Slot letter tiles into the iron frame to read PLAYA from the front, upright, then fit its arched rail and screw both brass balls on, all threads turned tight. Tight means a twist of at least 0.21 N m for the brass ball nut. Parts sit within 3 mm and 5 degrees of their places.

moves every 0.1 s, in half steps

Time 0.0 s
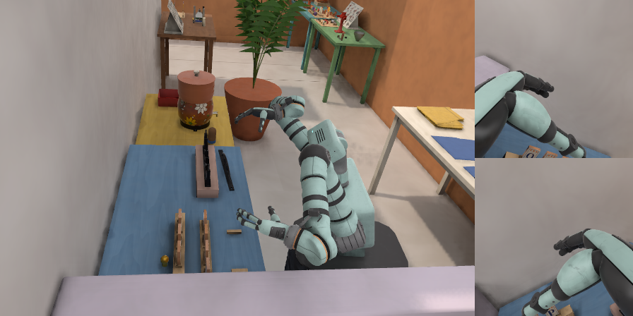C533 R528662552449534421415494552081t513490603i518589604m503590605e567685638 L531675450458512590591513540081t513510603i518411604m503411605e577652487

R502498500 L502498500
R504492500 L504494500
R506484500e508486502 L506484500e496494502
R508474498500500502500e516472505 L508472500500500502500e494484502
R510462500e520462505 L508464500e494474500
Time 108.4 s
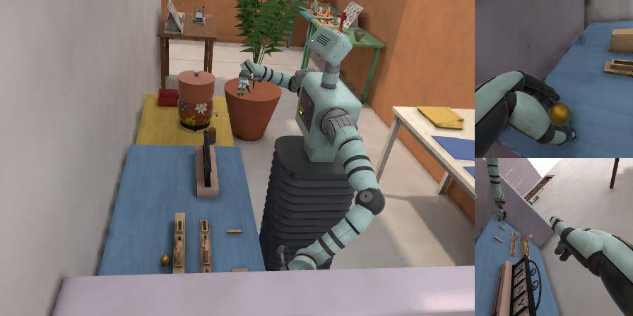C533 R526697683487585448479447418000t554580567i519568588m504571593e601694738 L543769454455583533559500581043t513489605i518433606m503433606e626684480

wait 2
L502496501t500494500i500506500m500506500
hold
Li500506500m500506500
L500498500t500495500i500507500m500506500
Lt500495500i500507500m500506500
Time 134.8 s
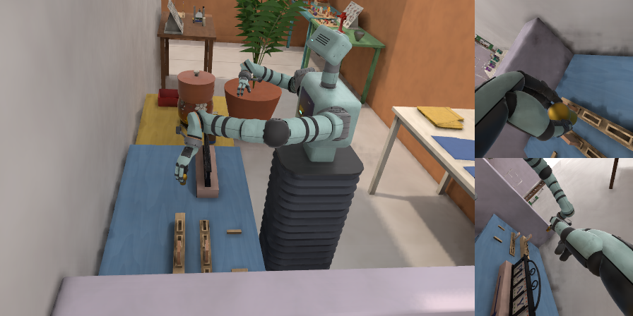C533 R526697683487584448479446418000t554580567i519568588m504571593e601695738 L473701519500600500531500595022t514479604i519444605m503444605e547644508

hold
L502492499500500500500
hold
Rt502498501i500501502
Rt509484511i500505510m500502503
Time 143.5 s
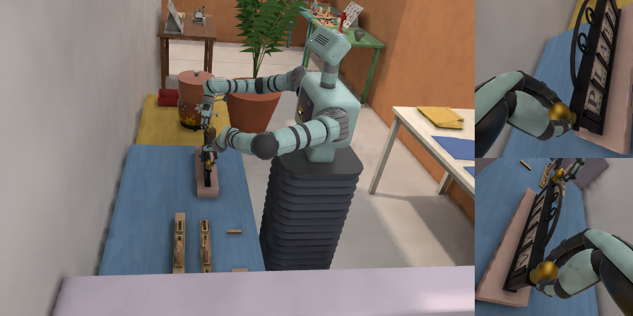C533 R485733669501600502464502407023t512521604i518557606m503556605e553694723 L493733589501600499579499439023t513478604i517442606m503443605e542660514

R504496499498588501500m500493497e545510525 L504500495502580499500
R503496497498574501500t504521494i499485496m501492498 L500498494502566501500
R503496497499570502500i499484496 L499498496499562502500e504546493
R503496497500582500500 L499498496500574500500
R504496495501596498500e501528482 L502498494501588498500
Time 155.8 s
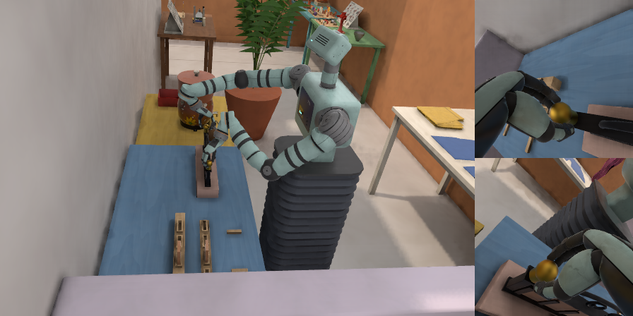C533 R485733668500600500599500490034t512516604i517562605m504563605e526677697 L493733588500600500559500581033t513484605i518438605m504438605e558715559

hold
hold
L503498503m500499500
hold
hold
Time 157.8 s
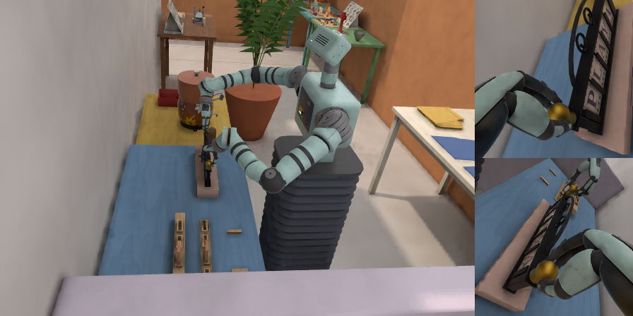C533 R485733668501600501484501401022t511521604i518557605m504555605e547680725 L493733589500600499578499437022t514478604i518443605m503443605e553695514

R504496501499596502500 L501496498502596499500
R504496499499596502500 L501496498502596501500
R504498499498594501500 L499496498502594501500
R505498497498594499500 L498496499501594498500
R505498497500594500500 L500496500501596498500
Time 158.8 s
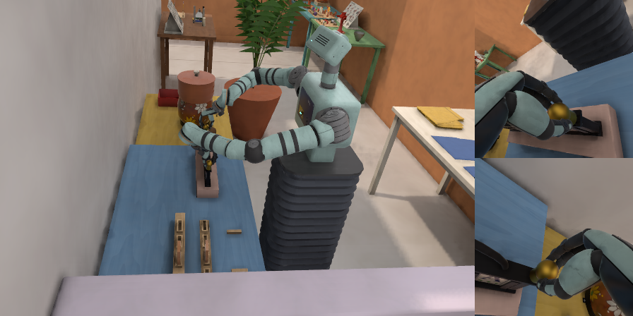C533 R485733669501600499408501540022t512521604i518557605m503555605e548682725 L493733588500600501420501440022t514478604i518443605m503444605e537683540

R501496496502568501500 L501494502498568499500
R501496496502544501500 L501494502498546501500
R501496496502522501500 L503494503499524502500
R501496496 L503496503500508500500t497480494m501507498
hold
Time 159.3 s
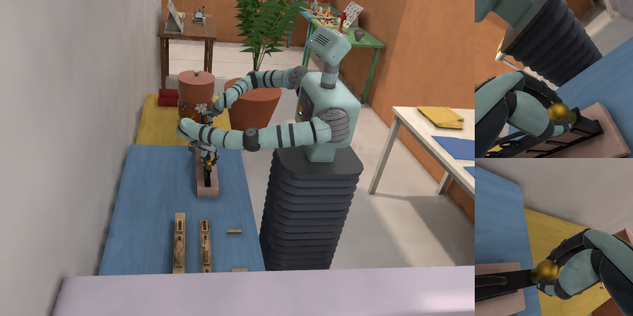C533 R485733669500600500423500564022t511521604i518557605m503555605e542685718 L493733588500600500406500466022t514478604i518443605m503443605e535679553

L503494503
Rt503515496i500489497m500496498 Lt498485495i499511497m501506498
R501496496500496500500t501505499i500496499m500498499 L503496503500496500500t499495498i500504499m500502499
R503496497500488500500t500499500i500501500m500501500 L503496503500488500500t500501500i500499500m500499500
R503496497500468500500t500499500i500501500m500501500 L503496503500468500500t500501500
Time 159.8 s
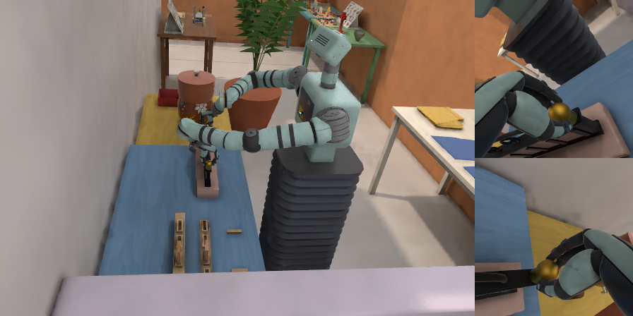C533 R485733669500600499419500558025t511520604i518559606m503557605e543685718 L493733589500600500409500459026t514480605i519441605m503442605e535679552

R501496498500446500500t500498500i500501500m500502500 L504496501500446500500t500501500i499498500m500498500
R502498499500424500500t500498500i500502500m500502500 L502498499501426502500t500501500i500498500m500497500
R505498497500410500500t500496500i500504500m500504500 L505498497501410502500t500503500i500496500m500496500
R505494497500404500500i500503500 L505498497502404501500t500503500i500497500
R502494499499404502500t501498500m500503500 L505498497502404499500i500499500
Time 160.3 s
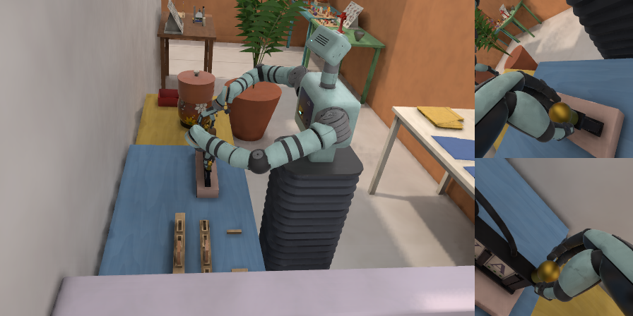C533 R485733668501600501401501483033t511516604i518563606m503561605e552679729 L493733589500600499465499406033t513483605i518437606m503438605e541687530

R502498501498402499500t501500500 L503498497502404501500
R501498502498404499500t501501500 L501498498502404501500
R498496501498404501500i500499500 L502498499502404501500
R498496501498404499500 L502498499502404501500t499500500
R500494500498406499500m501500500 L502498499502404501500
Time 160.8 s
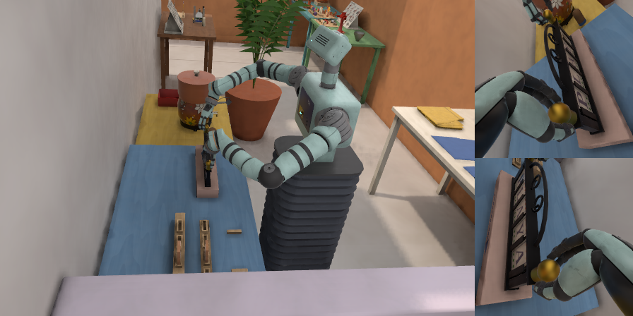C533 R485733669500600502454502411033t512516604i518562606m503562605e553673731 L493733588501600499554499416034t513484605i518438606m503438605e550689513

R501494496498404499500 L504498499501406502500i499500500
R503496497498402499500 L504498499501404502500
R503496497498402499500 L502496501499404502500
R503496497501402498500 L500496500499404502500
R503496497501404498500 L501498498499404502500
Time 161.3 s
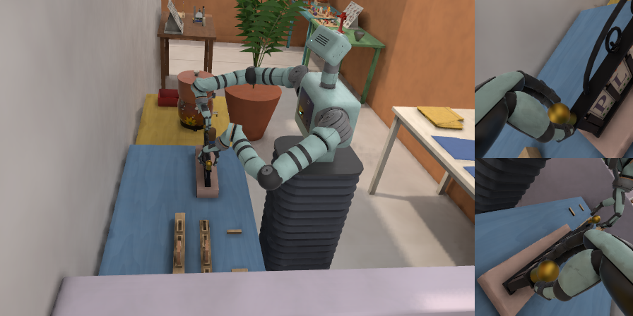C533 R485733669500600500543500410033t512516604i518562606m504562605e540679718 L493733589501600501600500493034t512484605i517438606m503438605e550695518

R503496497502404499500 L502498499498404499500
R503496497502404501500 L502496499496404499500
R503496497502404501500 L502496499496406501500
R503496497502410501500 L504496501496412501500
R502494499502432499500 L503496503498434501500e526550605
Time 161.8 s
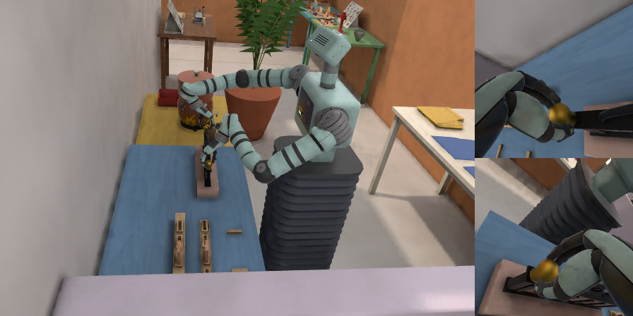C533 R485733668500600499597500474033t512516604i518562606m504562605e528678700 L493733589500600502570499571034t512484605i517438606m503438605e549706542

R502494499502454499500 L503496503498458501500e551560612
R503496497502476501500 L506498500496478499500
L509500498e517512530
hold
R502496499
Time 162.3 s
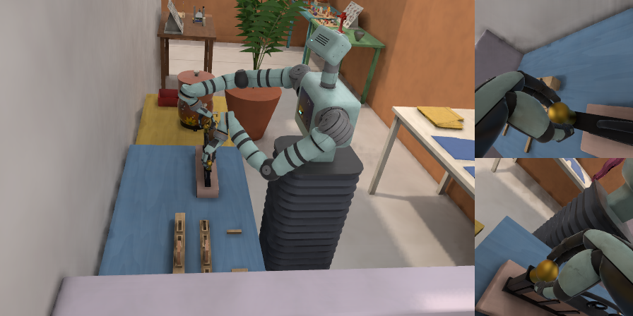C533 R485733668500600500599500490033t512516604i518562606m504562605e526677696 L493733589500600500559500581034t512484605i517438606m503438605e557715558

R502496499t500502500i500496500m500497500 Lt500497500i500504500m500503500
R502496499502502501500t500505500i500494500m500495500 Lt500495500i500506500m500505500
R504496499500504500500i500494500m500495500 L504498499500504500500t500495500m500505500
R504496499500508500500t500504500i500499500m500495500 L504498499500510500500t500495500i500501500m500505500e498500487
R502498499500516500500t500499500m500495500 L502496499500516500500t500498500m500500499e496498478
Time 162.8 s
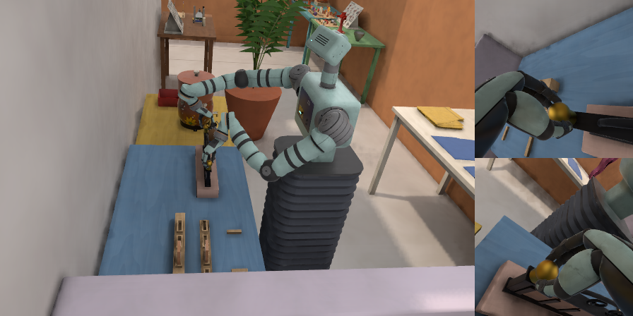C533 R485733668500600500599500484026t512519605i518559606m504557606e526677697 L493733589500600500563500577026t513480605i517441606m503442606e557715556

R502498499500534500500t501503500i500495499m500499500 L502496499500532500500t500493498i500507498m500503499
R502496499500552500500t501511497i499489497m500497498 L502498499500552500500t501486496i500513497m500505498
R502496499500572500500t502519495i499485496m500495497 L503498497500572500500t501480493i500516495m501508497
R502496499499588502500t503520494i499484495m500493497 L503498497502588499500t501481494m501507498
R502496499499594502500t503520494 L503498497503596497500t501480494
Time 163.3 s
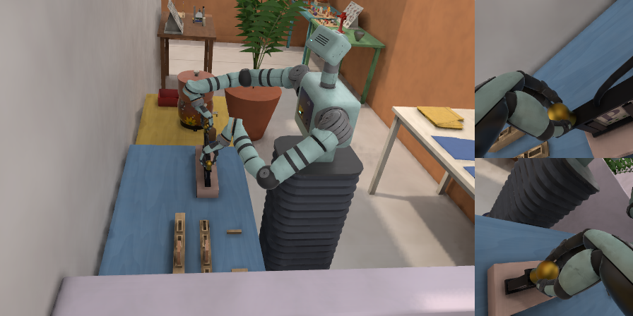C533 R485733668500600501570501428023t512521604i518557606m504555605e532679707 L493733589500600499597500525023t513478604i519443605m504443605e552706533

R502496499500596500500 L503496497501596498500
R502496501500596500500 L503496497502596499500m500507498
R502496501499596502500e557492564 L503498497502596499500
R502496499498596501500 L503498497502596499500
R502496501498596501500 L501498498502596499500
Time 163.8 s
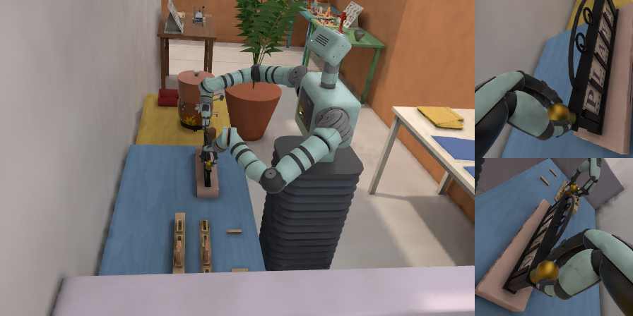C533 R485733668501600501484501401023t512521604i518557605m503555605e547678725 L493733589501600499578499437022t513478604i519444605m503443605e553695514

R502496501499596502500 L501498498502596501500
R502496501499594502500 L501496498502594501500
R504496499500594500500 L499498498502594499500
R504496499500594500500 L498498499502596499500
R504496499499594502500 L500496500501596498500
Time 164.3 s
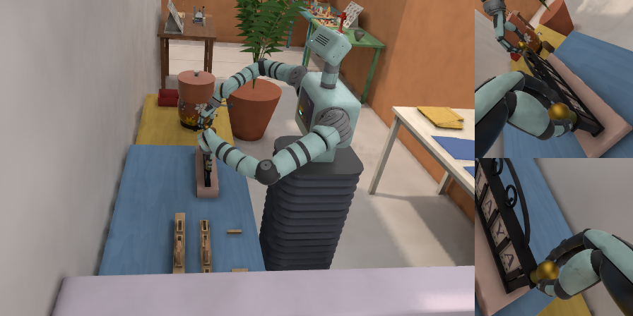C533 R485733668502600501412502452023t511521604i518557606m503556605e554671732 L493733588500600500497500400022t514479604i519444605m503444605e547689518

R504496499499596502500 L500496500500596500500
R502496499499596502500 L500496500500596500500
R503496497501596502500 L502496501500596500500
R503496497502594501500 L501496502500594500500
R503496497502588501500 L501496502500588500500
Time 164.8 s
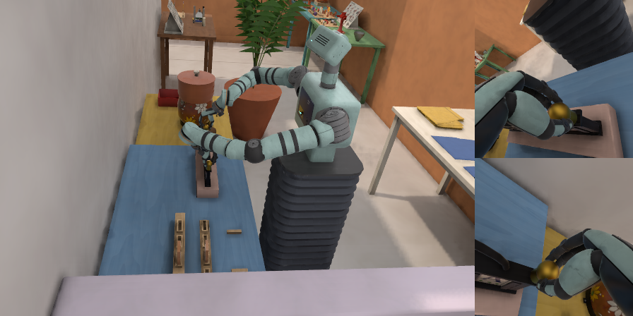C533 R485733669501600499408501540023t511521604i518557606m503556605e547681725 L493733588500600500420500440022t515478604i519443605m503444605e537683540

R503494497502568501500 L501496502500568500500
R503494497502542501500 L503496503498544499500
R503494497502522501500 L503494503498524499500t497481494
hold
Rt505520494 L504496501
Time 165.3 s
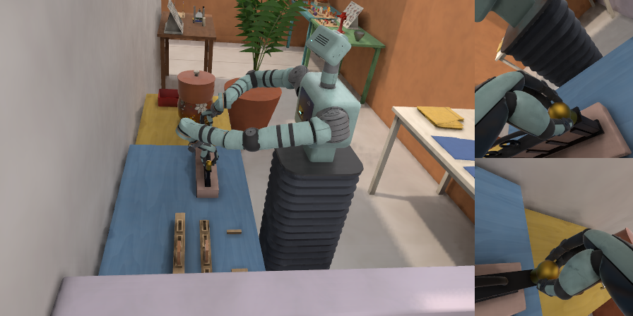C533 R485733669500600499423500564023t511521604i518557606m503556605e542684718 L493733588500600500406500466022t516478604i519443605m503444605e535679554

hold
Rt504515496i499488497m500495499 Lt497485495i498511497m501505498
R502494499500496500500t501505499i500496499m500498500 L504496501500496500500t499495499i499504500m500502500
R502496499500488500500t499500500i500501500m500501500 L504496501500488500500t500501500i500499500m500499500
R502496499502468499500t499499500i500501500 L504496501500468500500t500501500m500499500
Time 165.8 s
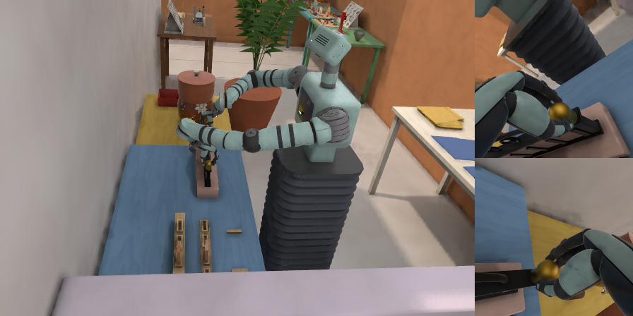C533 R485733669500600500419500558025t512520604i518559606m503557605e543684719 L493733589500600499409500459025t516480605i519441606m503442605e535679552

R502496499501446498500t499498500i500501500m500502500 L504498501502446501500t500502500i500499500m500498500
R503496497500424500500t499498500i500502500m500503500 L504498499502426501500t500502500i500498500m500497500
R503498497499410502500t500496500i500504500m500504500 L505498497500410500500t500503500i500496500m500496500
R502496499498404501500t500497500 L505498497500404500500i500498500
R504496499498404499500t501499500m500502500 L505498497502404501500
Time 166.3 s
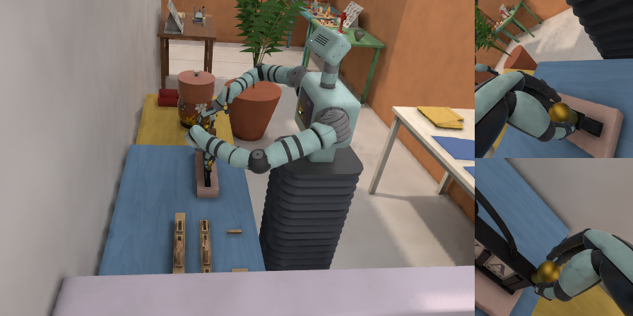C533 R485733668501600501401501483033t511516604i518562606m503561605e552678729 L493734589500600498465498406032t515483605i519438606m503438605e541687530

R504496501498404499500m500501500 L503496497504404501500t499501500
R502498501498404499500i499500499 L501498498502404501500t498500500i499500500
R498496499498404501500 L502498499502404501500
R498496501498404501500t501500500 L502498499502404501500
R500496500498404499500 L502498499502404501500t499500500
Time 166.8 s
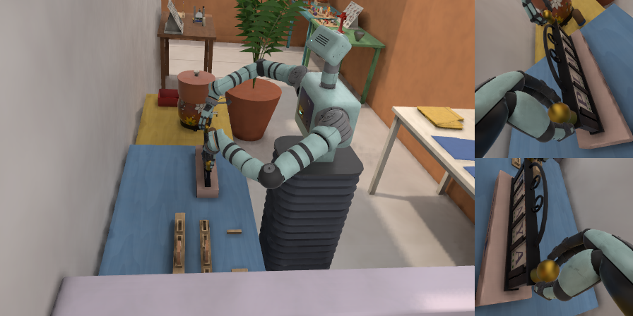C533 R485734669500600501454501411033t512516604i517563605m503562605e552672731 L493734588501600499554499416033t513484605i518438606m503438605e550690513

R501496496498404499500 L504498499501404502500
R501496496498404499500 L504496499501404502500
R503496497501402498500 L502496501499404502500e498534535
R503496497501402498500 L500498500500404500500
R503496497501404498500 L501496498499402502500
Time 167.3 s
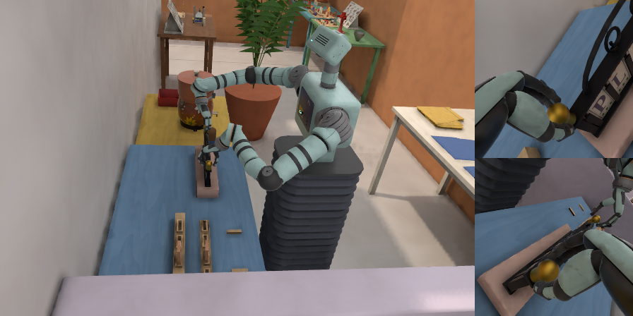C533 R485734669500600500543500410033t513516604i517563605m503562605e539678718 L493734589501600501600499492033t513484605i518438606m503438605e551696518

R503496497502404501500 L502496499498402501500
R503494497502404501500 L504496499498404501500
R503496497502406499500 L504498499496406499500
R503496497502410499500 L504498501496412499500
R502494499502432501500 L501496502498434501500
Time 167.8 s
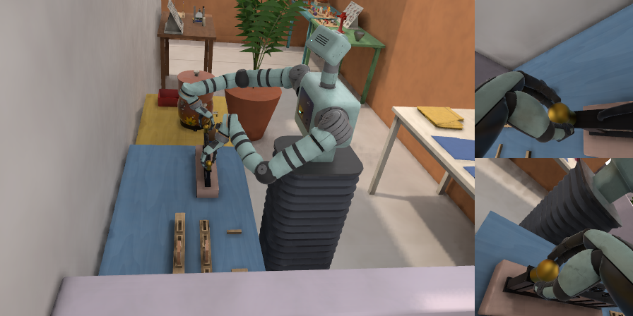C533 R484733668500600499597500475033t513516604i517563605m503562605e527677700 L493733589500600502570498572033t513484605i518438606m503438605e551708543

R502496499502454501500 L501496502498458501500e539544598
R504496499504476501500 L507498498496478501500
hold
R503496497
hold
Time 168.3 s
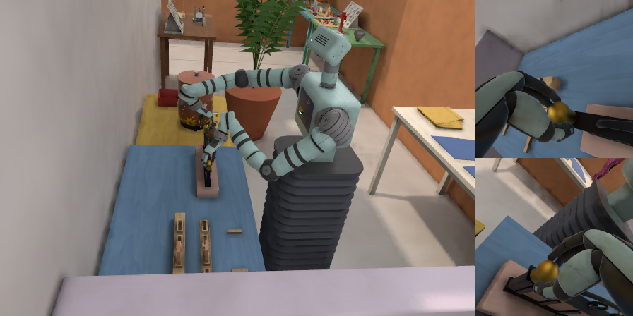C533 R485733668499600500599501490033t513516604i517563605m503562605e526676697 L493733589499600500559500581033t513484605i518438606m503438605e557715557

hold
hold
R504496499500502500500t500505500i500496500m500495500 L502496499501502498500t500494500i500506500m500505500
R504496499500504500500 L504496499501504498500e500498500
R502496499500508500500t500505500m500495500 L504498499500508500500i500506500m500505500e500500492
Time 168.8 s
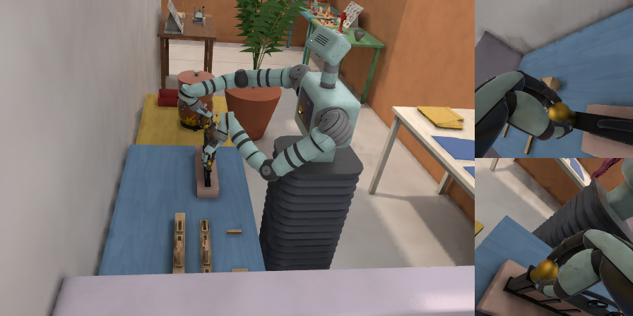C533 R485733668500600500599500487027t513520604i517560605m503558605e526676697 L493733589500600500561500580026t513480605i518441606m503441605e557715557

R502496499500516500500t500504500m500495500 L502498499499516502500t499500500i500501500e493496475
R502498499500534500500t500503499i500498500m500498499 L502496499500534500500t500493498i500507498m500503499
R502498499500552500500t501511497i500493499m500496498 L502496499500552500500t501485495i499512496m501504498
R502496499500572500500t502518494i500489497m501495497 L502498499501572498500t502481494i499514496m501506498
R504496499500588500500t503519495i500488497m501494498 L502498499502588499500t502480494i499514496
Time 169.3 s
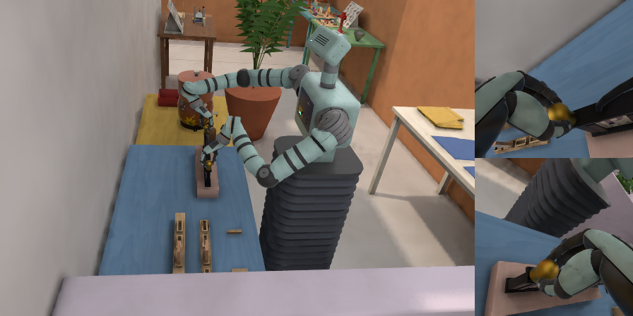C533 R484734668500600501582500442023t512522604i518558605m503556605e529678703 L493734589500600499591500542023t513479604i517443605m504443605e552709539

R504496499499594502500t503519494i499487496m500493498e544504566 L504496499502594499500m500506498
R504496499498596501500t504520494i499488497 L504496499502596499500
R504496499498596501500m500494498 L502496499502596499500
R504496499498596499500 L502496499502596499500
R504496499498596499500 L502498499502598499500
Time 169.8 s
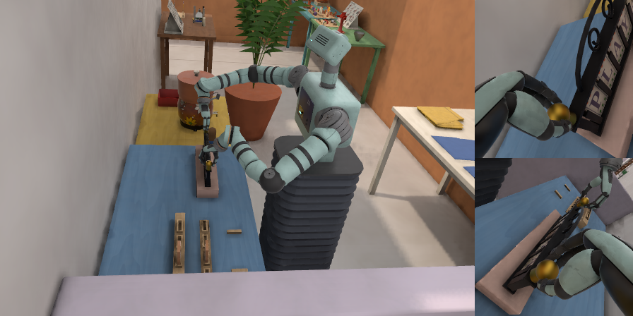C533 R484734668501600501503501400022t511521604i518557605m503555605e543678722 L493734589501600499588499453023t513479604i517443605m503443605e553697516

R504496499499596502500 L502498499502596501500
R504496499499596502500 L501496498502594501500
R504496499498594501500 L501496498502596499500e482484512
R505496497498594501500t506520494 L501498498502596499500
R505496495500594500500 L500496500501594498500
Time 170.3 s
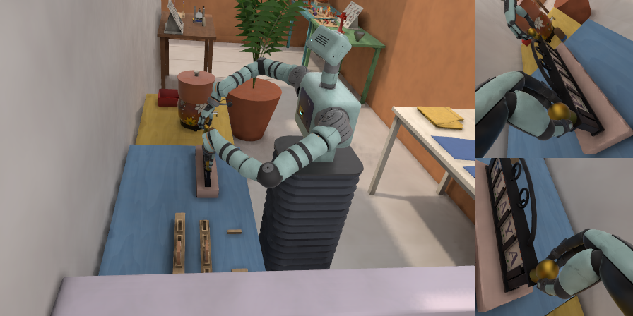C533 R485734669501600501423501437022t512522604i518558605m503555605e553671732 L493734588500600499516499401023t514479604i517443605m503444605e549690515

R505496495500596500500 L500496500501594498500
R504496495499596502500 L502496501502596499500t499480494m500504499
R504496495499596502500 L502496501500596500500
R504496495501596502500 L502496501500596500500
R502496494501594502500 L502496501500594500500
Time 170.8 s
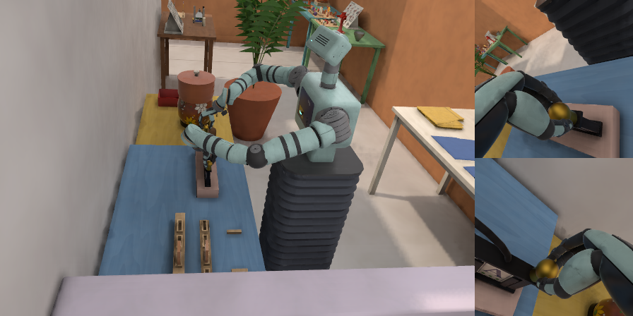C533 R485734669501600499403501523022t513522604i518558605m503555605e549678727 L493734588500600501431500427023t515479604i518443605m503444605e538685535

R502496494502588501500 L501496502498588499500
R500494494502566501500e457518453 L501496502498568499500
R499494496502542501500 L501496502498546499500
R499494496502522501500 L504496501498524501500t497481494m501505498
R499494496502508501500
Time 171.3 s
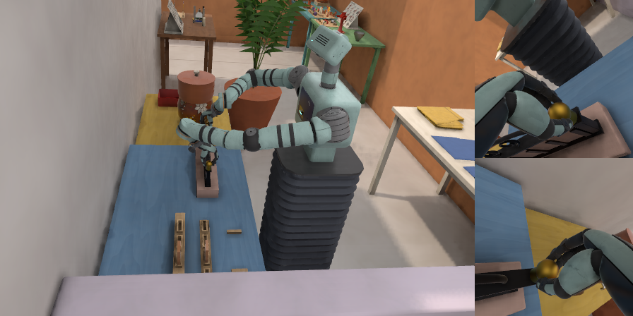C533 R485734669500600500423501564022t512522604i518558605m503555605e541682718 L493734588500600500406500466023t514478604i518442606m503443605e535679554

L504496501500502500500
hold
hold
R502496499 L502498499
hold
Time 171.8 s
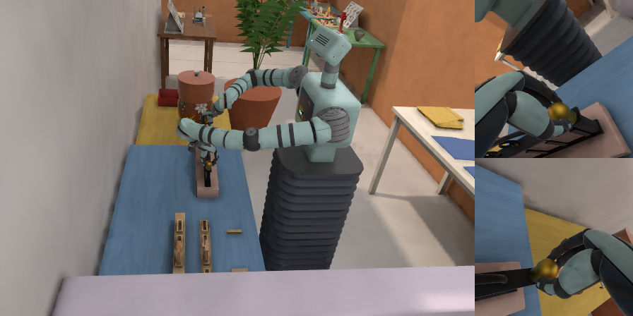C533 R485734669500600500423500564022t513522604i518558605m503555605e541682718 L493734588500600500406500466023t513478604i518442606m503443605e535679554

hold
hold
L502498499
hold
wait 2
Rt504519494m500496499 Lt499482495
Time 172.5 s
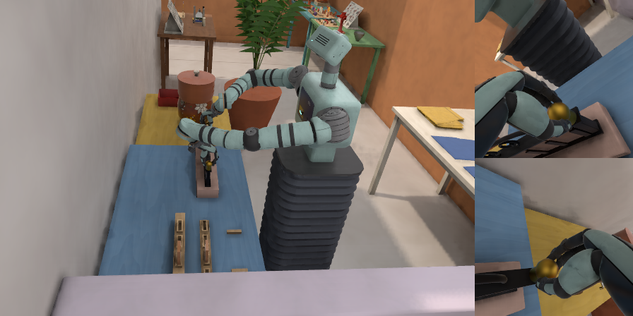C533 R485734669500600500423500564022t513522604i518558605m503555605e541682718 L493734588500600500406500466023t513478604i518442606m503442605e535679554

R501496498500496500500t502509498i499494499m500498500 L504496501500496500500t499491498i500507498m500503499
R499496496500488500500t500499500i500501500m501500500 L503496503500488500500t500501500i500499500m500500501
R499496496500468500500m500501500 L503496505500468500500m500499500
R501496498500446500500t500499500i501502500m500502500 L503498503500444500500t500501500i499498500m500498500
R502496499500426500500t500499500i500502500m500502500 L504498499500424500500t500501500i500498500m500497500
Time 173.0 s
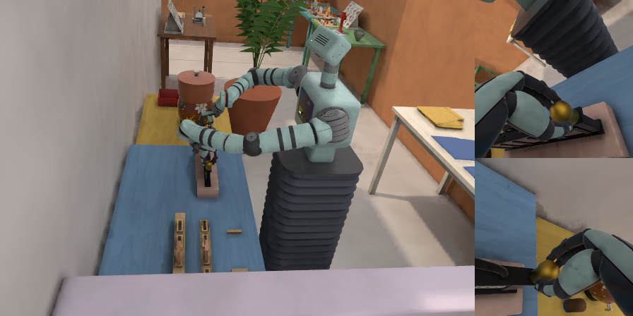C533 R485734669501600500410501544027t513519605i518560605m503557605e545681722 L493734589500600500417500444027t513480605i518440606m503442605e536681546

R502496499500410500500t500498500i500504500m500503500 L505498497500410500500t500502500i500497500m500496500
R502496499498404501500t500497500i500502500 L505498495502406501500t500503500i500497500
R504496501498404501500 L505498497502404501500
R504498501498402499500i500499500m500502500 L502498499502402501500
R502498501498404499500 L502498499502404501500
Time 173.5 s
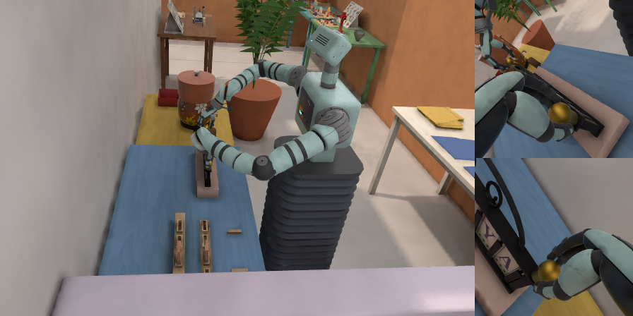C533 R485734668501600501410502456033t513516605i518562605m503560606e554672732 L493734589500600499493499400034t512484605i518437606m503438605e545689521

R498496501498406501500 L503498497502404501500i500501500
R498496501498404499500t499500500 L503498497502404501500
R501494498498404499500 L502498499502404501500
R503496497498404499500 L504498501502404501500
R503496497498404499500t500501500m500501500 L504496501502404501500
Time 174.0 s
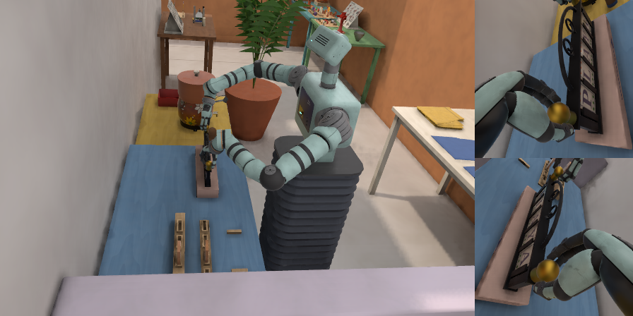C533 R485734669500600501480501402033t512516605i518562605m503561606e548674727 L493734589501600500575499434034t512484605i518438606m503438605e552691512

R501496496498404499500 L502496499499404502500
R502496499501402498500 L501496498498404501500
R502496499502402499500 L500496500498404501500
R503496497502404501500 L502496501498402501500
R503496497502404501500 L502496499498402501500
